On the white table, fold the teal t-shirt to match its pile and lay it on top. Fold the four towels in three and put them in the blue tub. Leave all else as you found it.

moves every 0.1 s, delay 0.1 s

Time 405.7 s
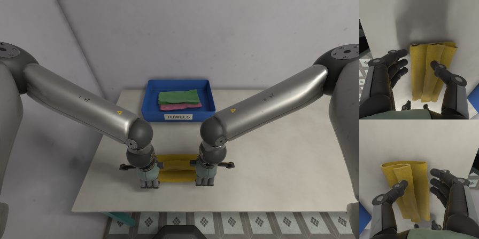C548 R527651317500599514499514401049t500466645i523533647m500533647r477533647e586540322 L477651315500599515501485599051t500535645i523466646m500466647r477466646e419538321 E500548

R499508502501500500500t500499500i500501500m500501500r500501500 L501508503t500502500i500499500m500499500r500499500
R499509501t500496500i500504500m500504500r500504500 L501508502501500500500t500505500i500495500m500495500r500495500
R499509501501500500500t500499500i500501500m500501500r500501500 L501508501t500502500i500498500m500498500r500498500
R500508501t500495500i500504500m500504500r500504500 L501508500501500500500t500505500i500495500m500495500r500495500
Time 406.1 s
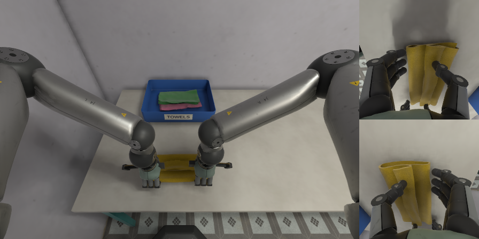C548 R526655318500599516499516401054t500463645i523535647m500535647r477536647e584543322 L477655317500599516501484599057t500538645i523463646m500463647r477463646e420541322 E500548

R500507500t500493500i500507500m500507500r500506500 L500508500t500507500i500494500m500494500r500494500
R500506500t500491500i500509500m500509500r500508500 L500507499t500506500i500494500m500494500
R500505499501500500500t500499500i500501500m500501500r500501500 L500505499t500501500i500499500m500499500r500499500
R500503498t500498500i500501500m500501500r500501500 L500503498501500500500t500499500
